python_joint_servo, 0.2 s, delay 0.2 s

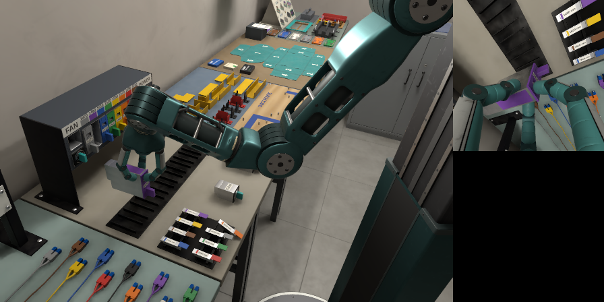R joints 1 22 94 -44 -99 -107, 534 -92 155, 15 -6 -99, -8 99 -8, 21, tips 0 -21 152, 14 8 151, -17 10 152. Torso joints 811. Base. Camera 395 551 684, -8 -81 -58, -100 4 7
arm.servo_j([0.018, 0.392, 1.632, -0.764, -1.719, -1.863])
arm.gripper.move(0.021)
arm.move_thumb(0.000, -0.021, 0.152)
arm.move_index(0.014, 0.008, 0.151)
arm.move_middle(-0.017, 0.010, 0.152)
torso.move(0.811)
base.move(0.000, 0.000, 0.000)

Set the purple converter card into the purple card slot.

arm.servo_j([0.167, 0.470, 1.681, -0.725, -1.689, -2.033])
arm.gripper.move(0.007)
arm.move_thumb(0.000, 0.004, 0.137)
arm.move_index(-0.014, -0.008, 0.130)
arm.move_middle(0.015, -0.010, 0.128)
